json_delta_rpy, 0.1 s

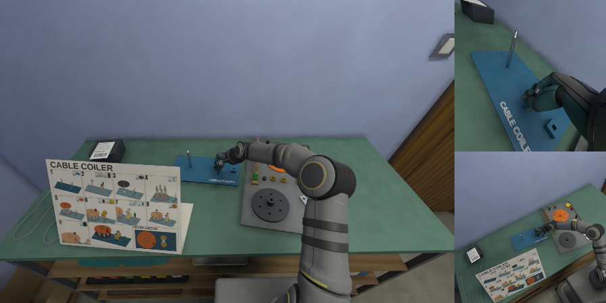R 584 190 53, -14 31 -94, 94 35 -2, 0, tips 15 44 101, 20 46 107, 5 28 98. Base. Camera 23 157 675, 74 -1 -68, -2 -100 0

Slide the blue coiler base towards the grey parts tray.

{"arm": {"position": {"x": 0.8, "y": 0.0, "z": -0.1}, "thumb": {"thumb_x": -2.0, "thumb_y": -11.9, "thumb_z": 8.9}, "index": {"index_x": 3.0, "index_y": 14.2, "index_z": 9.0}, "middle": {"middle_x": 0.4, "middle_y": -3.2, "middle_z": -2.1}}}
